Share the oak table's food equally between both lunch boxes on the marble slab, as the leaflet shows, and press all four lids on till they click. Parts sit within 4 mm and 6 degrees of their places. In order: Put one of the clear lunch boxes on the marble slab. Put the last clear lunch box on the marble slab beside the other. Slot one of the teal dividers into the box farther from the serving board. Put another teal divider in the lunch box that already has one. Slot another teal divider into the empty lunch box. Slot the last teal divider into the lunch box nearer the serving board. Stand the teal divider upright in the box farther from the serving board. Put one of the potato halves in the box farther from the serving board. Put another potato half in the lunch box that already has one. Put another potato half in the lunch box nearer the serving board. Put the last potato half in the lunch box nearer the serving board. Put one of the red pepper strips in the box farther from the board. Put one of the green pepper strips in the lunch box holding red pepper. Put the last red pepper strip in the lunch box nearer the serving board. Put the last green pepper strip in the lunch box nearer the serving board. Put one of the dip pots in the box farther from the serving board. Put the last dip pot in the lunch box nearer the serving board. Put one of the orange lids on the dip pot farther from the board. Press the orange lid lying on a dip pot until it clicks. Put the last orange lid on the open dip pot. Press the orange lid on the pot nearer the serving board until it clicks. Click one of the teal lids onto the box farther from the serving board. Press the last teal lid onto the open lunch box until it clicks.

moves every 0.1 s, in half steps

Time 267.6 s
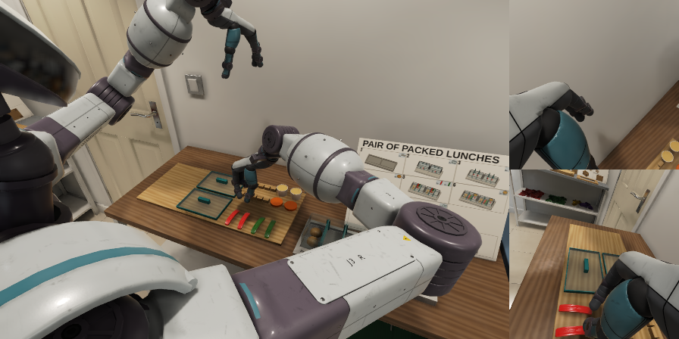C535 R481652432486597478429506570006t522539653i524577655m509554592e563597328 L490557471500600500433500426119t522514652i530370654m506370654e383576462

R450552530497462514500i499503500
R473562516497478507500t500499500
R487558505
R498536501500498500500
hold
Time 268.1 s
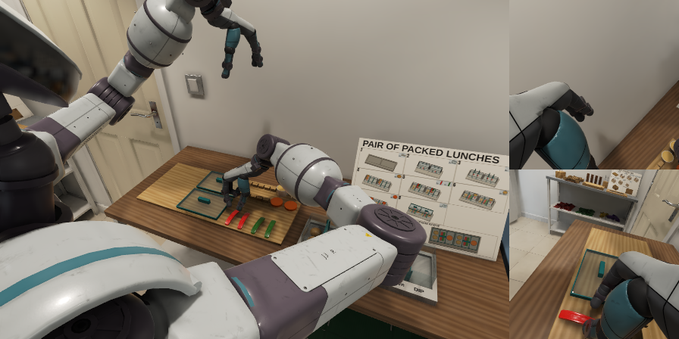C535 R474665436485595473416502555009t521537653i523579655m509554593e554607337 L490557471500600500433500426119t522514652i530370654m506370654e383576462

R500500500
hold
hold
hold
R500514500
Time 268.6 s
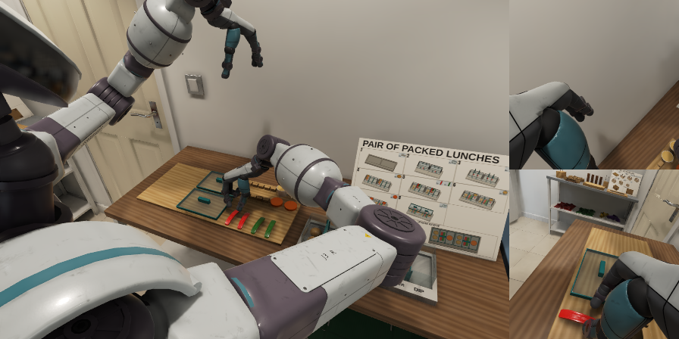C535 R474665436485595473416502555009t521537653i523579655m509554593e554607337 L489557471500600500433500426119t522514652i530370654m506370654e383576462

R500528500
R498534501e495514499
R499530503e497510499
R500518500e499506498
Re501504497
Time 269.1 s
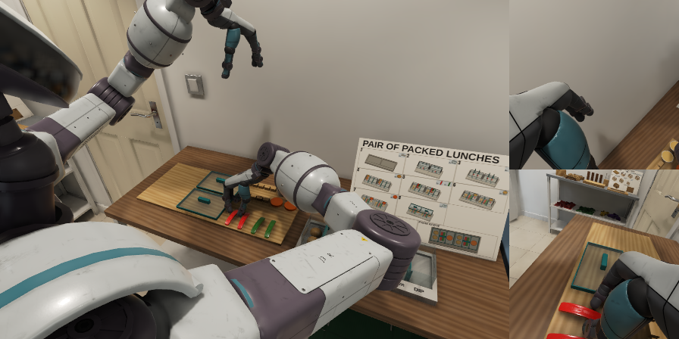C535 R473672436485595473416502555009t522537653i523579655m509554593e553610338 L489557471500600500433500426119t522514652i530370654m506370654e383576462

Rt500502500i500499500
R500502500t500505500i501495500
hold
Rt500505500i501495500
Rt499506500i500495500
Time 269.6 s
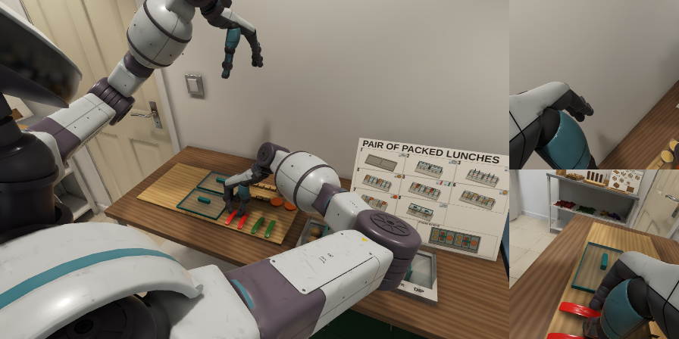C535 R474672436485595473416502555004t522540654i524575655m509554593e553610337 L490557471500600500433500426119t522514652i530370654m506370654e383576462

Ri499500500
Rt500504499i500497499
Rt500505497i501496498m500500496
Rt500505498
Rt500507498i501494499
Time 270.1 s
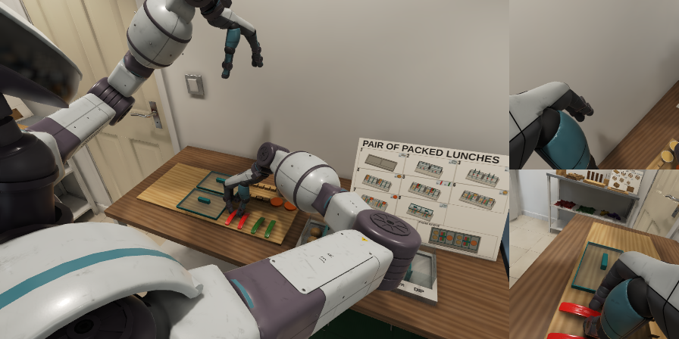C535 R474672436485595473416502555002t522541653i524574655m509554590e553610338 L490557471500600500433500426119t522514652i530370654m506370654e383576462

Rm500500496
Rm500500496
Rm500500496
R500498500
R502468499
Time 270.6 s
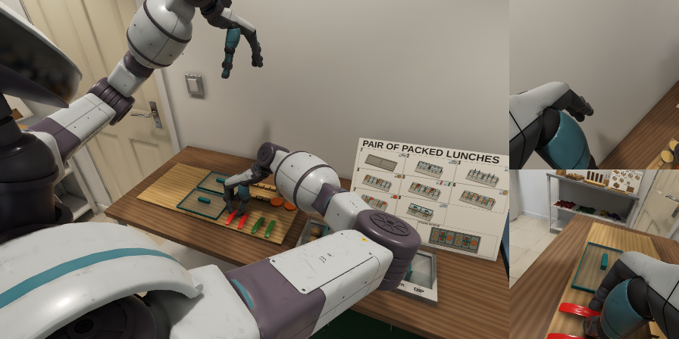C535 R473672436485595473416502555002t522542653i524573655m509554585e553610337 L489557471500600500433500426119t522514652i530370654m506370654e383576462

R505434497503500501500t500506499m500500499e516466495
R519410489506500499500t501505499i501495499e529450483
R534412475509500495500m500501500e540450466
R558428461514500492500m500500501e551458441
R574446453517500490500e556464422
